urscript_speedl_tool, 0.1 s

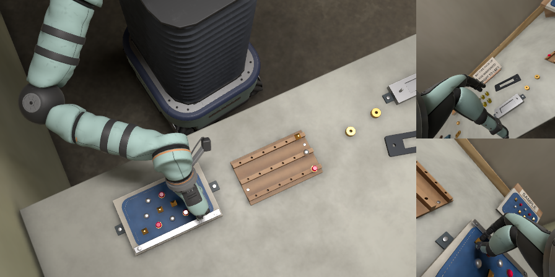R -24 1229 154, 0 100 0, 42 0 -91, 0, tips 14 30 104, 13 48 106, 5 37 59. L 424 970 522, 0 100 0, -54 0 84, 81, tips 13 10 103, 18 -89 104, 3 -90 105. Base. Camera 1265, 0 97 25, 100 0 0

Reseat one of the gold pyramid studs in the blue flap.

speedl(in_tool([-0.004, -0.002, -0.016, 0.01, 0.00, 0.04]), a=5) # right
rq_move(246) # right
set_thumb([0.000, -0.015, 0.001]) # right
set_index([-0.001, 0.025, 0.002]) # right
set_middle([0.000, 0.000, 0.000]) # right
speedl(in_tool([0.000, 0.000, 0.000, 0.00, 0.00, 0.00]), a=5) # left
rq_move(0) # left
set_thumb([0.000, 0.000, 0.000]) # left
set_index([0.000, 0.000, 0.000]) # left
set_middle([0.000, 0.000, 0.000]) # left
set_base([0.000, 0.000, 0.00])
